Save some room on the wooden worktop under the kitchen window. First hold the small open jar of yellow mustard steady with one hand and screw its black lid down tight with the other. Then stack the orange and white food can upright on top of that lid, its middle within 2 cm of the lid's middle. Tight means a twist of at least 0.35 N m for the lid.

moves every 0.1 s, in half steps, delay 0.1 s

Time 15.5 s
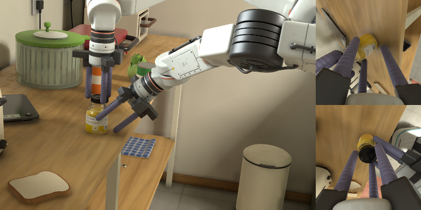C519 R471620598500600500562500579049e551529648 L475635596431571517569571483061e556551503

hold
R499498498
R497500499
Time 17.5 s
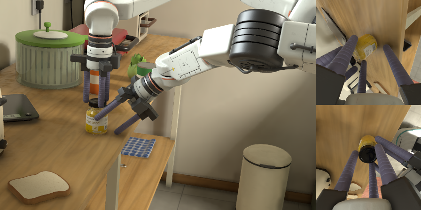C519 R470623598501600500562500579049e550530647 L475635597431570517568571483072e556552503

L499498498
L499500498
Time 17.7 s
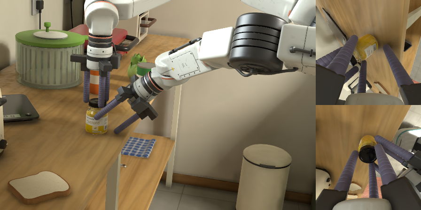C519 R470623598501600500562499579049e550530647 L475635597431570517568571483072e556553502

L500498500
hold
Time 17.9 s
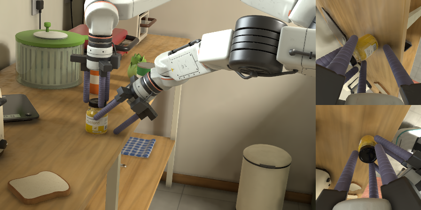C519 R470623598501600500562499579049e550530647 L474635597431570517568571483072e556553502

hold
L501496497500500500485
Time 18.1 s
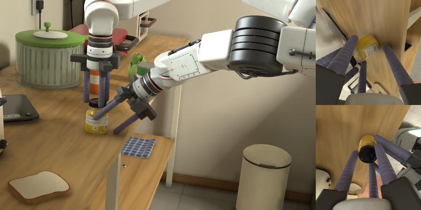C519 R470623598501600500562499579049e550530647 L474635597431570517568571483072e556553502

hold
hold
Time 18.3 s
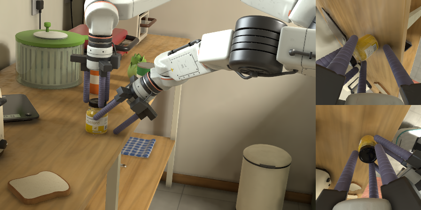C519 R470623598501600500562499579049e550530647 L474635597431570517568571483072e556553502

hold
L503498501
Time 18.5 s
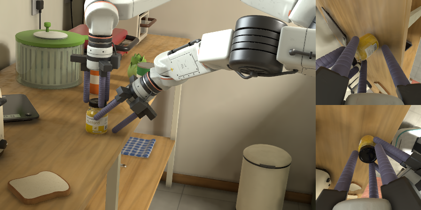C519 R470623598501600500562499579049e550530647 L474635597431570517568571483065e556553502

hold
hold
hold
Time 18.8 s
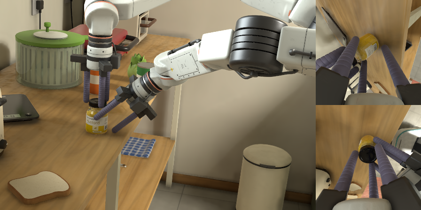C519 R470623598501600500562499579049e550530647 L474635597431570517568571483064e556553503

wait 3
R501500497501516502500
R501500497501534502500
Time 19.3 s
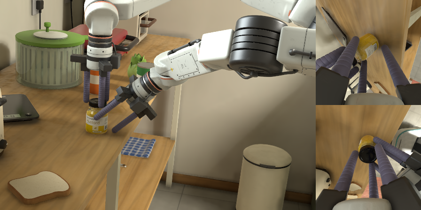C519 R470623598501600500565499576049e550530647 L474635597431570517568571483064e556553503

R501500497501554502500
R502500499499572503500
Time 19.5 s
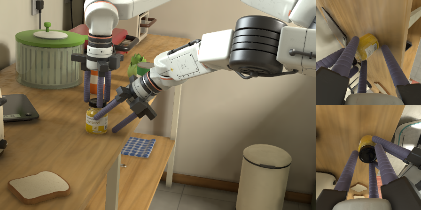C519 R470623598501600500579499562049e550530647 L474635597431570517568571483064e556553503

R504500499499580503500
R504500499501582502500
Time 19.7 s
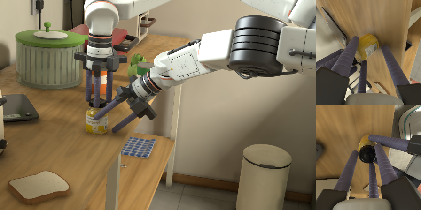C519 R470623598500600500594500535049e550531648 L474635597431570517568571483064e556553503

R503500497501582502500
R501500497500582500500
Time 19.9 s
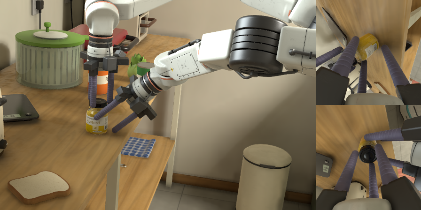C519 R470623598500600500600500505049e550531648 L474635597431570517568571483064e556553502

R501500497500582500500
R503500497501582502500
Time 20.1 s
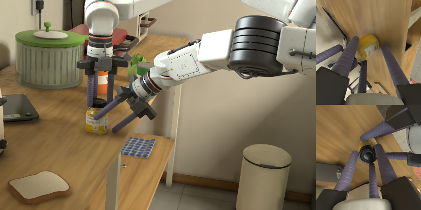C519 R469623598500600500597499474049e550531648 L474635597431570517568571483064e556553503

R503500497503582501500
R503500497500582500500
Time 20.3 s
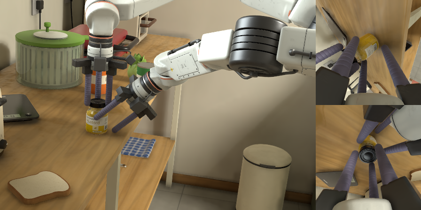C519 R470623598500600500584500446049e550531648 L474635597431570517568571483064e556553502

R503500497500582500500
R503500497502582499500
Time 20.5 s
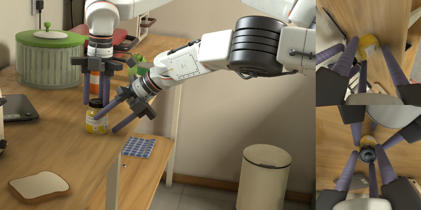C519 R469624598500600500564500423049e550532648 L474635597431570517568571483064e556553502

R503500497502582499500 L502498499500502500500
R503500497500582500500
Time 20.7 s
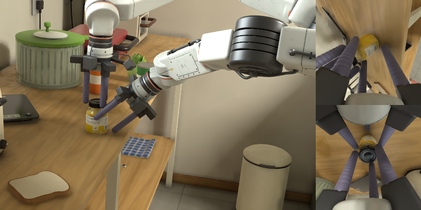C519 R469624598500600500537500407049e550532648 L474635597431571517568571483064e556553502

R503500497500582500500
R504500499500582500500
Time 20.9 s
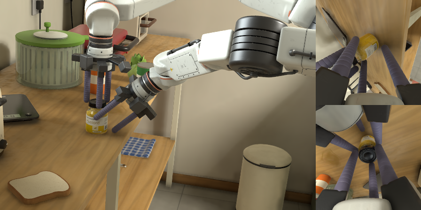C519 R469624598500600500507500400049e550532648 L474635597431571517568571483064e556553502

R503500497500582500500
R503500497499582498500
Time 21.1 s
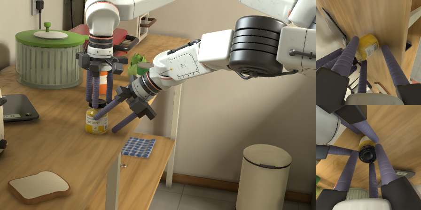C519 R469624598499600500476500403049e550532649 L474635597431571517568571482064e556553502

R503500497499582498500
R505500496500582500500
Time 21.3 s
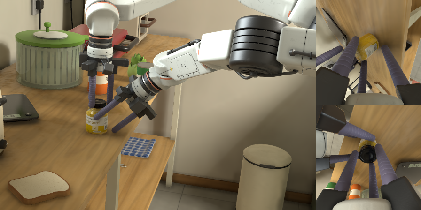C519 R469624598500600500448500415049e550533648 L474635597431571517568571482064e556553502

R505500496500582500500
R505498496499582498500
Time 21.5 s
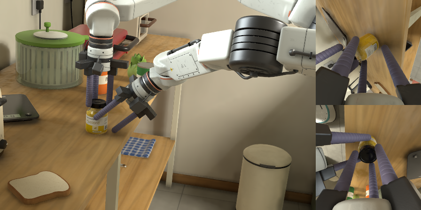C519 R469624598499600501424500435049e550533649 L474635597431570517568571482064e556553502

R503498497499582498500
R503498497499582498500
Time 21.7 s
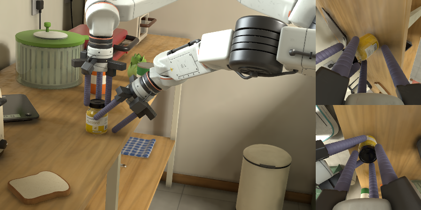C519 R469624598500600501408500461049e550533649 L474635597431571517568571482064e556553502

R503498497498582501500
R503498497498582501500
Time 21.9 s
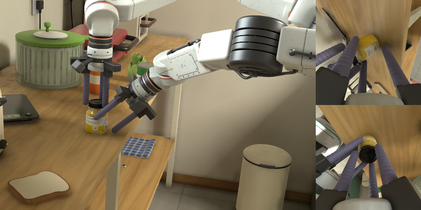C519 R469624598500600501400500491049e550534649 L474635597431570517568571482064e556553502

R505498496497582499500
R503498497497582499500
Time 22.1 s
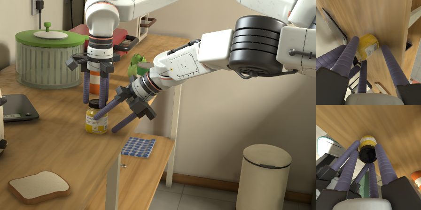C519 R469624598500600501403500523049e550534649 L474635597431570517568571482064e556553502

R503498497498582501500
R503498497498572501500
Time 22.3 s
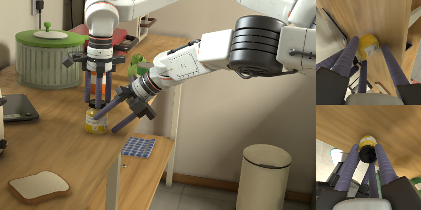C519 R469624598500600501414499551049e550534649 L474635597431570518568571482064e556553502

R502498495498554501500
R503498497500538500500
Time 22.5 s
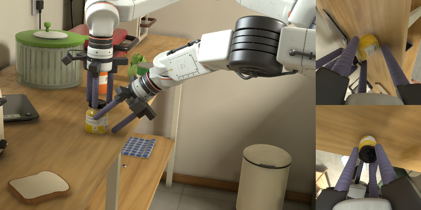C519 R469624598500600500426500567050e550535649 L474635597431570518568571481064e556553502

R503498497
hold
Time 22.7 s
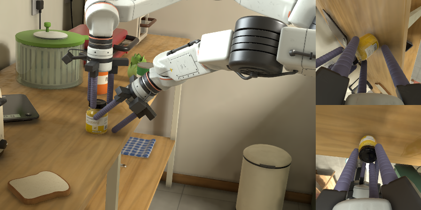C519 R469624598500600501431500572049e550535649 L474635597431570519568571481064e556553502

hold
hold
R503498497498504501500
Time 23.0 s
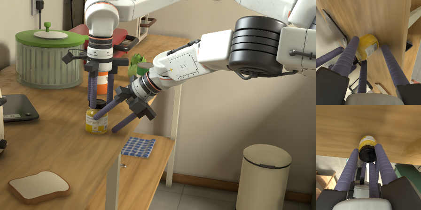C519 R469624598500600501431500572049e550535649 L474635597431570518568571481064e556553502

R503498497498504501510 L504498499500496500510
hold
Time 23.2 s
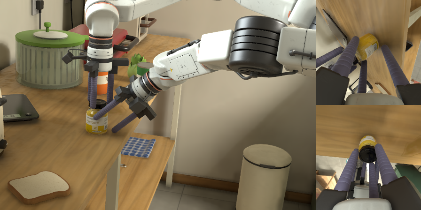C519 R470624598500600500431500572049e550535649 L474635597431570518568571481064e556553502

R503496497
L501496497
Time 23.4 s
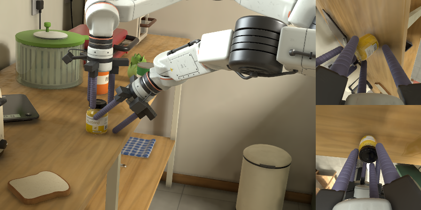C519 R470624598500600500432500573059e550535649 L474635597431571518568571482075e556553502

hold
R501488497 L509492496
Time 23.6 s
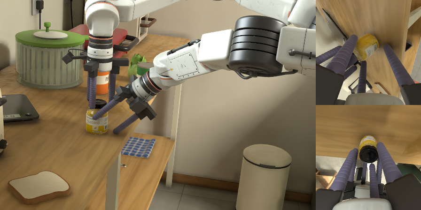C519 R470624598500600500432500573059e550535650 L474635597431571517568571482074e556553502

R501478497 L517490494
R503462503 L528482489
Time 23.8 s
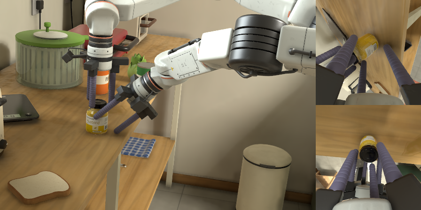C519 R469622598500600500432500573059e550534649 L475634597431570517568571482074e556552501

R504450511503500501500 L539474485
R504452535506500504500 L548466474e494472462
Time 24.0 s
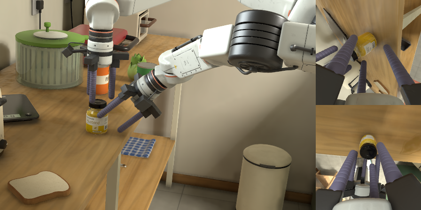C519 R469617599499600500432499573059e552532650 L479631595431570517568571482074e556548499

R506462562510500509500 L551460460e494464451
R505476588513502512500 L548458446
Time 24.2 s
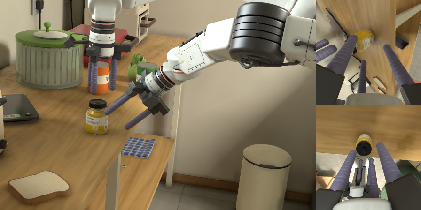C519 R470613606496600504432495573059e555530654 L485627591431570518568571482074e555544493

R504488607516502513500 L546454434
R505494616518502515500 L544454424
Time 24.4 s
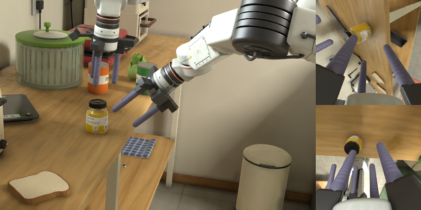C519 R470611618491599509433487573059e560530660 L490622584431570518568571482074e555537485

R506496618519502516500 L543454420
R506496618519500516500 L538458426
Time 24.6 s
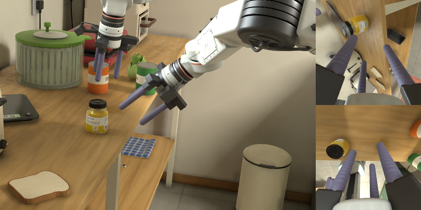C519 R470611631485598516435478573059e566531665 L494617576431570518568571482074e556531476

R506494618521500516500 L536464435
R504494618521502516500 L527472452
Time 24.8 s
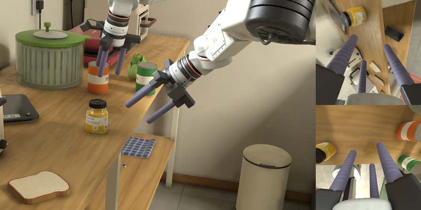C519 R471611644479595523436469570059e572533671 L498613568431570518568571483074e558527469

R504496618519502516500 L516482468
R505496611516502515500 L508490482
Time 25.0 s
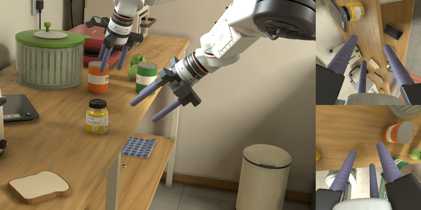C519 R471611658473592530439460569059e578536675 L500611565431570518568571482074e559525466

R506494600516502513500
R505494575514500510500
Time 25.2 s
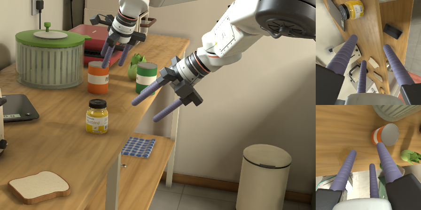C519 R471611669469589535442454567059e583539679 L501611564431570517568571482074e559525465

R504494545509500507500
R503496520506502504500
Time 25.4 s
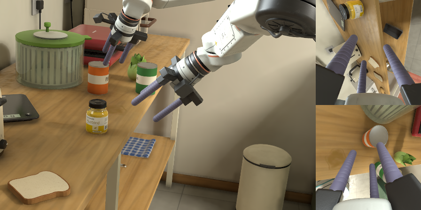C519 R471610675467587537443450565059e586541680 L500611564431570517568571482074e559525465

hold
hold
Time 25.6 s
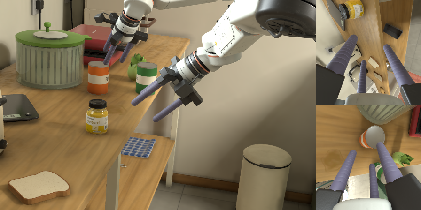C519 R471610676466586539443449565059e586541681 L500611564431571517568571482074e559525465

hold
hold
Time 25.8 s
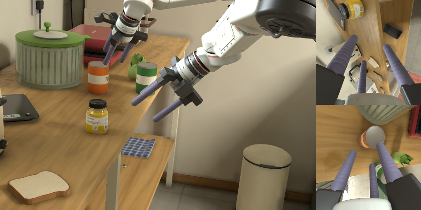C519 R471610676466586539444449565059e586541681 L500611564431571517568571482074e559525465

hold
R501502502500500500540
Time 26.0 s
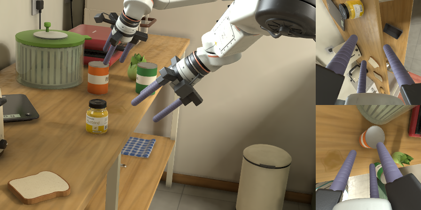C519 R471610676466586539444449565059e586541681 L500611564431571517568571482074e559525465

R498510505500500500540
R491522510500500500540
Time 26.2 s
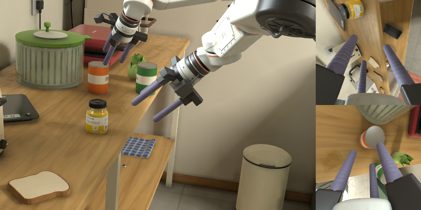C519 R471612676466586539444449565060e585541680 L500611564431571517568571482074e559525465

R489534515500500500540
R484546521500500500525
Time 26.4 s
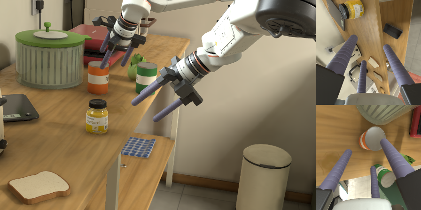C519 R469616678467586539443449565100e584541679 L500611564431571517568571482074e559525465

R481552524
R481550522
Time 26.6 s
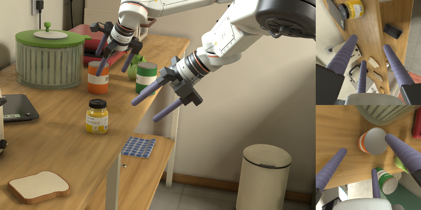C519 R466622681467586539443449565106e581542678 L500611564431571517568571482074e559525465

R485542518
R492526512
